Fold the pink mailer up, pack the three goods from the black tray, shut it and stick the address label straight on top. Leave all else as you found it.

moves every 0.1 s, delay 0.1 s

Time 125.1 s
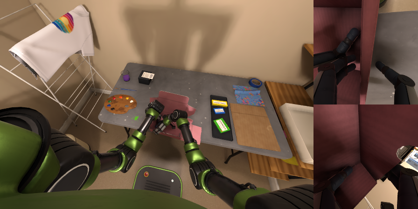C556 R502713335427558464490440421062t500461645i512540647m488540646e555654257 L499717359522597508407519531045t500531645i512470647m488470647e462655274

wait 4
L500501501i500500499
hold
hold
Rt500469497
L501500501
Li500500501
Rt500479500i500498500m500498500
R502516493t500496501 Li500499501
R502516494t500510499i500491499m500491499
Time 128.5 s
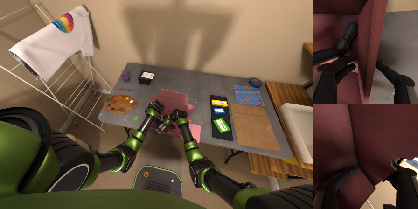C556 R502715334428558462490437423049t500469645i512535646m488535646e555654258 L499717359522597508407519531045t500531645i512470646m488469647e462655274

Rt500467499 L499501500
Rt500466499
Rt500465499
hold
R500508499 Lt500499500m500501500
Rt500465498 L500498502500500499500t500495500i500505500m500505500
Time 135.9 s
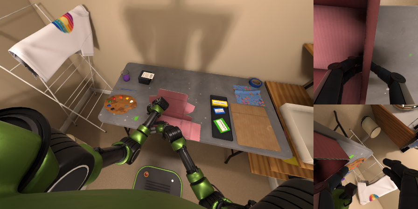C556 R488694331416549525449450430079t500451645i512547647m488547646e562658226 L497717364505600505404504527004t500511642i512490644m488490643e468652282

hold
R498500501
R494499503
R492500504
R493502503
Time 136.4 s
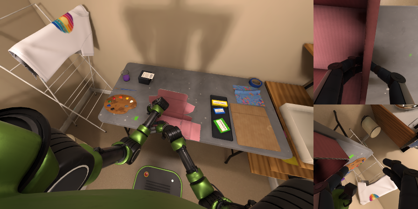C556 R487694331416549526449450430079t500451645i512547647m488547646e562658226 L497717364505600505404504527004t500511642i512490644m488490643e467652282

R496505501
R498506500
R499507500
R499508499
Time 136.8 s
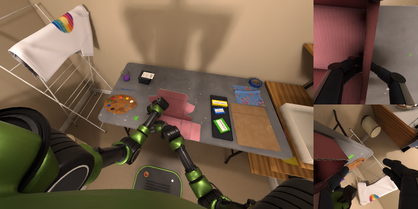C556 R486695332416548526449450430078t500452645i512547647m488547646e561658228 L497717364505600505404504527004t500511642i512490644m488490643e468652282

R499510499 Li500516492m500517493
R499512498
R499513498t500496500
R499513497t500494501
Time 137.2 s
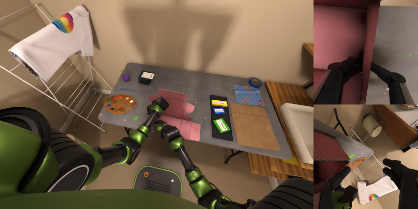C556 R486696333417548527449451429075t500456645i512547647m488547646e561658228 L496717364505600505404504527004t500511642i512490643m488490643e467652282

R499513497t500492501
Rt500490501
Rt500489500
Rt500487500
R498513497t500486500
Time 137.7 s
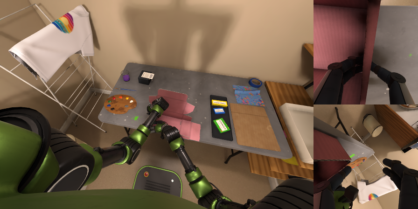C556 R486696333417548528448453428073t500457645i512547647m488547646e561658228 L496717364505600505404504527004t500511642i512490643m488490643e467652283

Rt500485500
Rt500484500
Rt500483499
Rt500482499
Rt500481499
R499515497t500480499
R499517497t500479498
R500519497t500479498
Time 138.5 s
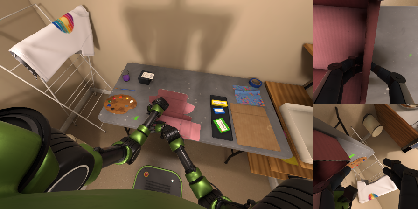C556 R486696333417548528448453428075t500456646i512547647m488547646e561658228 L496717364505600505404504527004t500511642i512490643m488490643e467652283

R500521498t500478498
R500523498t500477497
R499524498t500476497
Rt500474497
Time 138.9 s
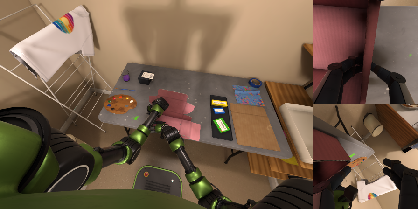C556 R486696334417548529448454428073t500457645i512547647m488547646e562658228 L496717365505600505404503527004t500511642i512490643m488490643e467652283

Rt500472497
Rt500471497
Rt500469496
Rt500468496
Rt500467495
Rt500466495
hold
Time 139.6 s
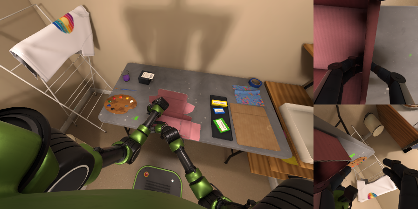C556 R486696334417548530448455427073t500457645i512547647m488547646e562658228 L496717365505600506404503527004t500511642i512490643m488490643e467652284

Rt500466494 Lt500477486m500516494
Rt500465494
L499502502500500500500
R500523498t500465494
hold
Rt500464493
hold
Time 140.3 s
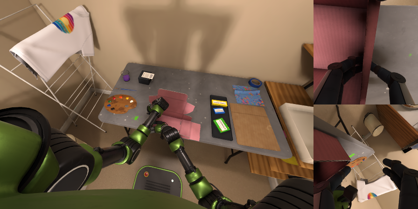C556 R486696334417548530448455427075t500456645i512547647m488547646e562658228 L496717365505600506404503527004t500511642i512490643m488490643e467652284

Rt500464493
Rt500464493
hold
R500522498 Lt500483492i500512495m500512496
R500517498 L499503501t500495498i500504499m500504499
R500512499 L499505500498500501500t500501500i500499500m500499500
R501509499 Lt500502500i500498500m500498500
R502506500t500466492 Lt500503500i500498500m500498500
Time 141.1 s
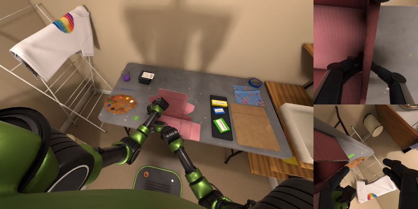C556 R486696333417548529449454428079t500452645i512547647m488547646e562658228 L497717365505600506404503527008t500513643i512487644m488487644e468652283

R503507500 L499504500
R503508500t500474493 L500504500t500501500i500500499m500500499
Rt500481495 L500504499500500501500m500501499
Rt500484496 L500504499i500502499
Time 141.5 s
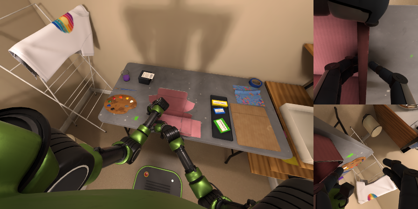C556 R486694332417548527449453428091t500439644i512547647m488547646e562658228 L497718364505600504404503527014t500515643i512484645m488485644e468652282

R503510498t500487497 L499504500500500501500i500503499
R503508498t500490498
R503503496t500492499 Li500503499
R502498492496503500500t500495499 Lm500502499
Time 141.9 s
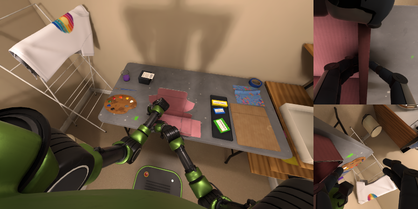C556 R486694333417548527449453428092t500439644i512547647m488547646e562658228 L497719364504600504404502527013t500515643i512484644m488485644e468652283

R498498484497512499500t500498500 Li500504499
R493501476499523498500t500501500
R489510473501530497500t500505501 Li500503500m500501500
R490518476503531497500t500506501 Lm500500501
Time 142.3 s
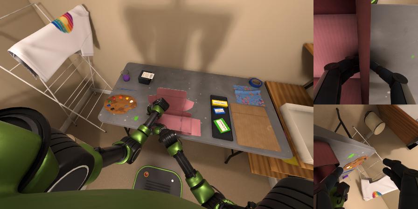C556 R484694327422550538438453437092t500438644i512547647m488547646e564658224 L496719363504600504404502527012t500515643i512486643m488486643e468652282

R494521487503522498500t500510501 Li500502501m500499501
R500526493t500513501 L500502501t500499499
R504526500t500514501 Lt500498499
R504524503t500512501 Li500501501m500498501
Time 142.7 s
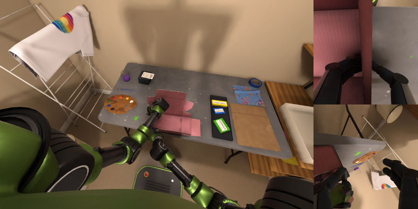C556 R483697326435549558424459450087t500443645i512547647m488547646e567657224 L496719363504600504404502527012t500516643i512487643m488487643e468652283

R503522505t500509501 Li500500502m500497502
R500520505 Lt500497499
Rt500500501 Li500499502
Rt500496502 Lm500497502
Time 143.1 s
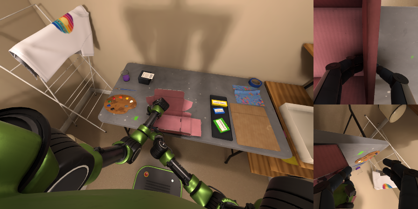C556 R484699329437549560423461450070t500460644i512547647m488547646e566657226 L496719364504600504404502527012t500516643i512487643m488487644e468652283

Rt500492502 Lt500496498i500499502m500497501
Rt500490502 Li500499502
Rt500487501 Lm500497501
Rt500485501 Lt500496498i500499502
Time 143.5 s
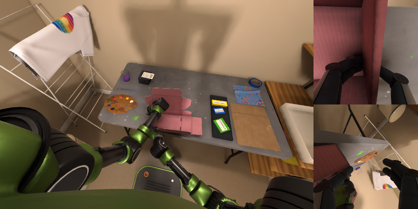C556 R484699329436549560423460450069t500461645i512547647m488547646e565658226 L496719364504600504404502527013t500516642i512486643m488486644e468652283

R500518497t500484500 Lm500497501
Rt500482500 Lt500495499i500498502
Rt500481500
Rt500480499
